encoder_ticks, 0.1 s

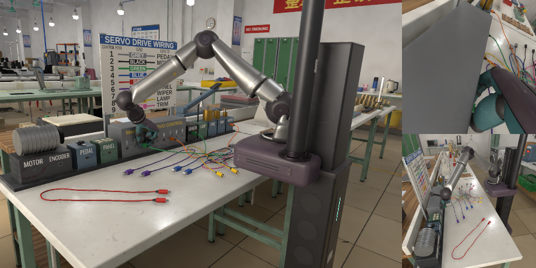R joints -19 55 23 76 124 -80 -22, 581 181 62, 23 -3 -97, -6 -100 2, 20, tips 14 29 124, 21 65 125, 4 63 124, -10 43 56, -22 42 51. Torso joints 649. Base. Camera -345 893 403, 63 -73 -25, -75 -66 4
1831,2671,2308,2913,3457,1137,1800,20,14,29,124,21,65,125,4,63,124,-10,43,56,-22,42,51,649,0,0,2048

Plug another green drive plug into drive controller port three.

1832,2631,2314,2949,3458,1135,1810,20,14,29,124,21,64,125,5,63,124,-11,42,56,-21,42,51,649,0,0,2048
